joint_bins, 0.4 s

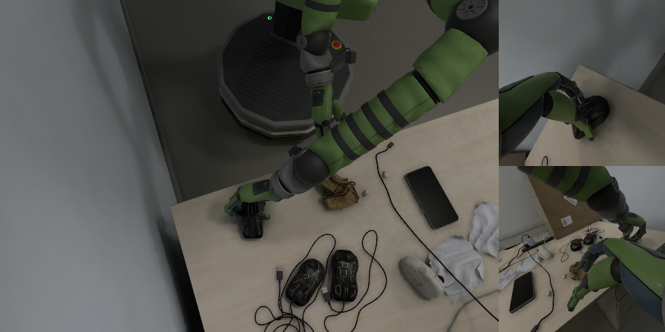R joints -78 74 -36 106 3 -33 83, 507 340 99, 9 72 -69, 100 -4 9, 67, tips 15 0 145, 23 82 144, 6 82 144. L joints 28 59 32 87 -40 11 -58, 774 211 26, 35 11 -93, -42 90 -5, 54, tips 14 -7 146, 23 -77 144, 6 -76 144. Torso joints 444. Camera 922 276 945, -27 -14 -95, -44 90 0

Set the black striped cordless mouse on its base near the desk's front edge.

128 128 128 128 128 128 128 145 128 128 128 128 128 128 128 128 128 128 128 128 128 128 128 128 119 127 138 127 129 118 130 128 125 129 128
